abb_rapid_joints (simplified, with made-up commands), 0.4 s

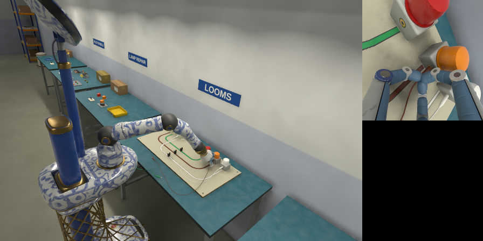R joints 38 68 23 80 60 0 -34, 709 -214 39, 63 -1 -78, 37 -87 31, 1, tips 0 -10 133, 5 2 130, -9 5 133. Torso joints 592. Base. Camera -325 -1015 1022, 59 66 -46, 77 -64 6
MoveAbsJ [38.0,68.4,22.9,79.6,59.6,0.0,-34.2], v10, fine, tool0;
g_MoveTo 0.6;
Set_thumb [0.0,-10.0,133.1];
Set_index [4.6,2.2,130.0];
Set_middle [-8.6,4.5,133.2];
Set_torso [591.9];
Set_base [0.0,0.0,0.0];

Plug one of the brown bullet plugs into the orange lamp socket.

MoveAbsJ [40.9,67.9,26.3,82.1,58.0,-2.2,-35.2], v40, fine, tool0;
g_MoveTo 14.3;
Set_thumb [0.0,-17.3,133.4];
Set_index [14.8,8.3,132.9];
Set_middle [-15.8,8.5,132.8];
Set_base [0.7,-0.1,0.0];
